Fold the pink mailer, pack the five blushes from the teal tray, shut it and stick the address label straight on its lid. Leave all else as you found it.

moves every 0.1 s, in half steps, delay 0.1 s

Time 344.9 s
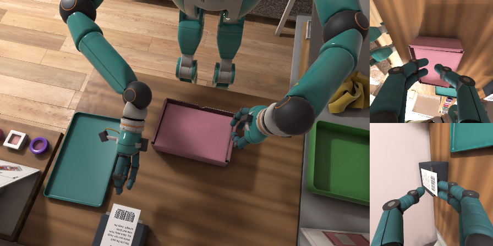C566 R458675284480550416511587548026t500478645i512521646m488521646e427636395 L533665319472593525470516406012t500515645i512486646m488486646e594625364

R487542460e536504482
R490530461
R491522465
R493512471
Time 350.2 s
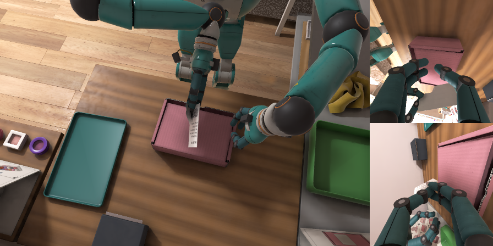C566 R504663336478550416512587548000t500497643i512502645m488503644e444617383 L533665319472593525470516406012t500515645i512486646m488486646e594625364

R502500499507494517500e518464492 L489490487489524499500t500513500i500487500m500487500
R504498499512488532500t500510495e536430488 L479480473479544498500t500521500i500479500m500480500
R504496499515486539500t500511494i500487493m500492496e548418491 L473472469473554500500t500519500i500481500m500481500
R502498499515486541500e553424496 L473472469471554501500i500487500
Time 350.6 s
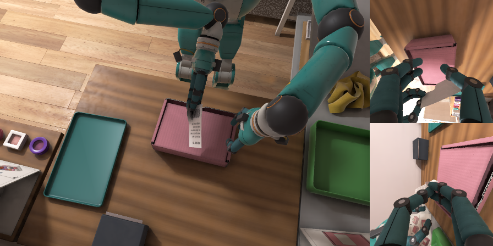C566 R504663336475551418496584553000t500497643i512502645m488503645e448609382 L530662316477595521450507414043t500531646i512471647m488471647e589622363

R504498499517486541500t500513493i500485492m500490495 L472478471473554500500
R503498497517486541500t500514493 L471480476475556500500
R503498497517486541500t500515492i500484491m500489494 L467484483476558497500
R504498499515486541500 L464488493478558497500
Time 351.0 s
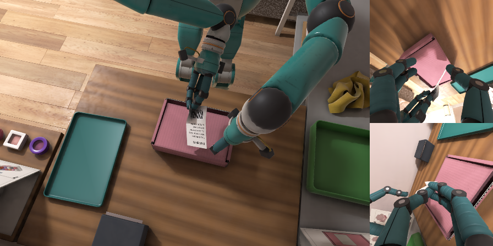C566 R505662335467552421466572561000t500497643i512502645m488503645e457598381 L524658310483598510419492441059t500539645i512462647m488463646e580615362

R504498499515486541500 L459496503481560493500
R504500499515486541500t500512493i500485492m500491495e536480501 L455502510485560492500
R504498499515486539500t500509496i500488494m500493497 L453508517489560491500
R504498499517486539500 L452508522488560489500
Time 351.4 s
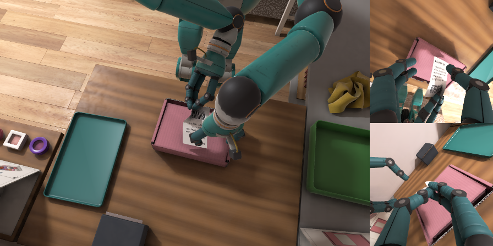C566 R505662335460549423440550563000t500497643i512502645m488503645e464594381 L515657311491600503402492483059t500539645i512462646m488463646e572612363

R502498499517488541500t500509495 L451508524488558489500
R502498499514488537500i500487493 L455508523491554490500
R502500499507492523500 L473506515494534494500
R502500499502496508500 L491502505
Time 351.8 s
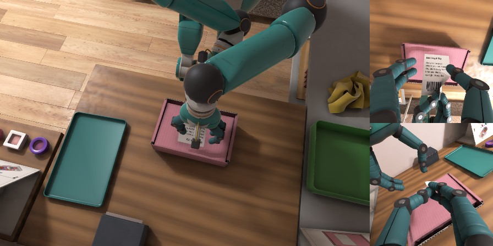C566 R506661335453546424424524561000t500497644i512502646m488503645e472591382 L506659315499600497403500524059t500539645i512462646m488463646e564611365

L500500500500502500500
hold
hold
R499510496500502500500 L498510501t500496500i500504500m500504500
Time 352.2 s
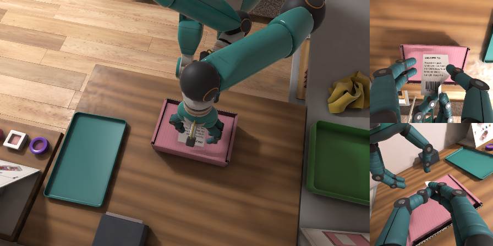C566 R506661335454545424423523560000t500497644i512502645m488503645e472591382 L505659316499600497404500526059t500539645i512462646m488463646e563611365

R500522494 L496520499t500495500i500505500m500505500
R500528494 L496526499t500495500i500505500m500505500
R501526497 L496524501t500495500i500505500m500505500
R502524506498500501500 L496524501t500495500i500505500m500505500
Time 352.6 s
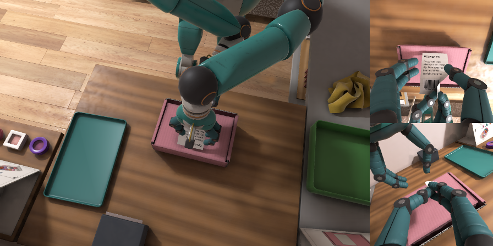C566 R505666334453545424424522561000t500497644i512502645m488503645e473594381 L505663316499600497403500526050t500534645i512467647m488467646e563613365

R504522511 L494524502t500495500i500505500m500505500
R504522513496500501500 L494524502t500495500i500505500m500505500
R504524511 L496524501t500495500i500505500m500505500
R503524510496500501500 L496524501t500495500i500505500m500505500
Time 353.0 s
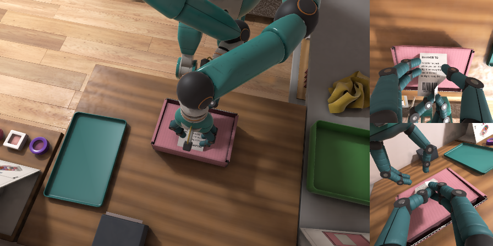C566 R506671336453543423424523560000t500497644i512502645m488503645e476598381 L503668316499600497403500526038t500528645i512472647m488473646e562615365

R503522510494500500500 L496522499t500495500i500505500m500505500
R503524510494500502500 L496522499t500495500i500505500m500505500
R501522508494500502500 L496522501t500495500i500505500m500505500
R502514506 L496516501500498500500t500495500i500505500m500505500
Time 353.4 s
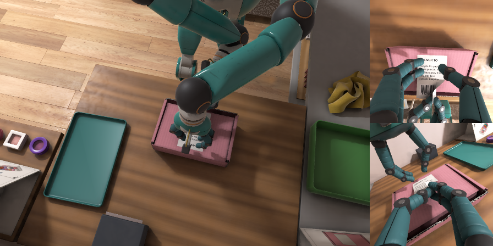C566 R507676338452540422424525560000t500497644i512502645m488503645e478603381 L503673316499600497403500526026t500522645i512478647m488479646e561618366

Lt500495500i500505500m500505500
Lt500495500i500505500m500505500
Lt500495500i500505500m500505500
Lt500495500i500505500m500505500
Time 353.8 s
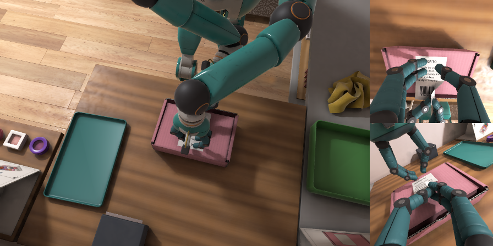C566 R507677338452539421423525559000t500497644i512502645m488503645e479604381 L502675316499600497403500525014t500515645i512484647m488485647e560619366

Li500505500m500505500
Lt500495498i500504498m500504498
L501508502502500499500t500499500i500501500m500501500
L501522504504500499500t500495498i500504499m500504499
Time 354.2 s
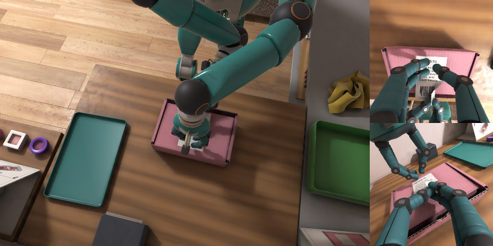C566 R507677338452539421423525559000t500497644i512502645m488503645e479604381 L502675316499600497403500525003t500510644i512490646m488490646e560619366

L501528502t500492497i500507498m500506498
L500522500502500499500t500502501i500499501m500499501
L501516502i500498501m500497501
L501516502
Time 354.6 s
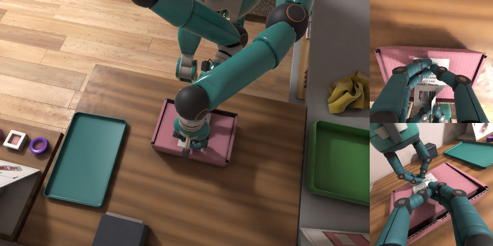C566 R507677338452539421423525559000t500497644i512502645m488503645e479604381 L502680316500600499403500525000t500508644i512492646m488492646e559621367

L502512499t500502501
Lt500502501i500499501
Rt500511494i500485491m500491495 Li500498501
Rt500513493i500483490m500489494
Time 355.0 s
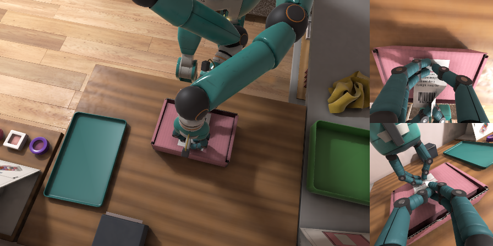C566 R507677338452539421423525559000t500497644i512502645m488503645e479604381 L502680317500600499403500525002t500509645i512491646m488490646e559621367

Ri500484491m500490495 Lt500503501
Rt500506497i500492496m500495498 Lt500503502
Rt500499500i500501500m500501500
Rt500498500i500502500m500502500 Lt500504502i500497502m500500501
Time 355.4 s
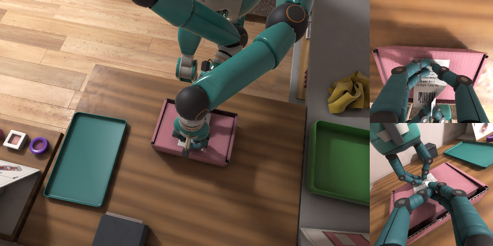C566 R507677338452539421423525559000t500496644i512502645m488503645e479604381 L502680317500600499403500525002t500509645i512491646m488490646e559621367

Rt500497500i500503500m500503500
Rt500496500i500504500m500504500 Lt500505502
Rt500490501i500513501m500510501
Rt500487501i500516501m500513501 Li500496502
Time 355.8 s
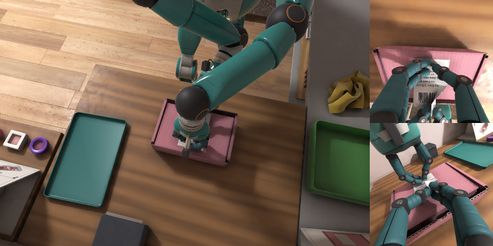C566 R507677338452539421423525559000t500492644i512504645m488507645e479604381 L502680317500600499403500525002t500510645i512492646m488491647e559621367

Rt500491501i500514501m500514501 Lt500505502m500499500
Rt500496501i500505501m500513502 Li500495502
Rm500509501
Lt500505502
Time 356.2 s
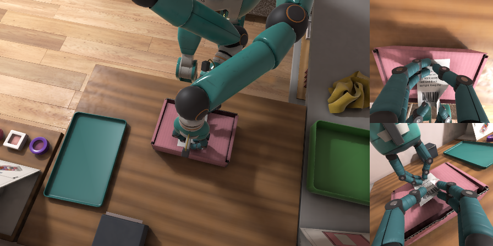C566 R507677338452539421423525559020t500482645i512518647m488519646e479604381 L502680316500600499403500525003t500511645i512491646m488490647e559621367

Ri500499500 Li500495502
hold
Rm500502500 Lt500505503
R498498507m500501501e509490501
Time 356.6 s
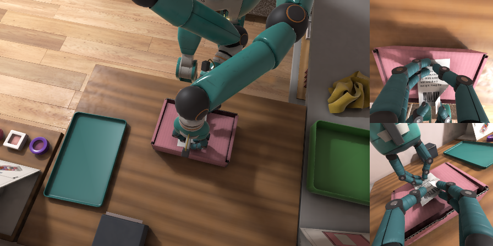C566 R507677338452539421423526559021t500482645i512518647m488522647e479604381 L502680316500600499403500525003t500511645i512491646m488490647e559621367

R499498517m500500501e514484504 Li500494502
R503500535504498492500m500500501e512476505
R506502551507496481500e494474502
R505512561511490475500m500500499 Li500498500
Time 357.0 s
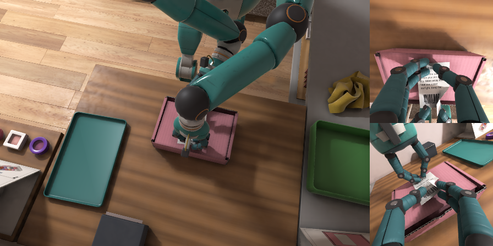C566 R507677343455542421424528558020t500482645i512518647m488520648e481601381 L502680317499600499403500526006t500511646i512487648m488490647e559621367

R506518559514484472500m500498499 Li500499500
R507534542520476479500m500497499 Lt500504501
R510550524525466488500 Li500501500
R511552507522468495500
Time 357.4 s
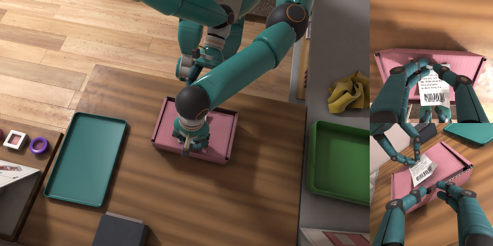C566 R509683354475558422421534551019t500482645i512518647m488518647e473599381 L502680317499600499403500525006t500512646i512487647m488490647e559621367

R508540493514482498500 Li500502500
R505528484506492500500
R504522480502498499500 Li500502499
R500516481 L500512500i500502499
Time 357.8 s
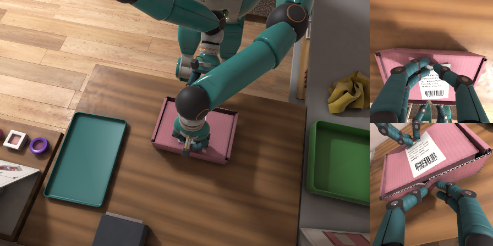C566 R512691353485565425415531543017t500484645i512517647m488518647e468601380 L502680316499600498403500525006t500512646i512488647m488490647e559621367

Rt500498501 Lt500502501
Rt500497501
hold
Rt500497501
R499496504 L503500501502496499500t500502501
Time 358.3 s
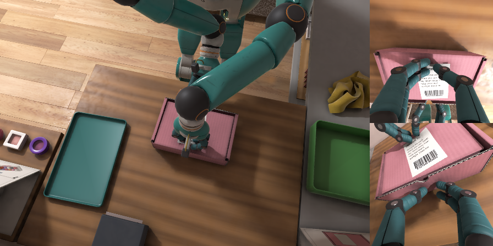C566 R512692352485565426415531544017t500483645i512517646m488518647e468603380 L502680316499600498403500525005t500512646i512490646m488490647e559621367

R500488525499500498500e504488501 L503480503502490499500
R473478540504494492500e468470504 L501470508500474500500
R430466543512490486500t500501500e401448513 L500476515500454500500t500499500
R397462539516488478500e348436532 L499490517500442500500t500498499
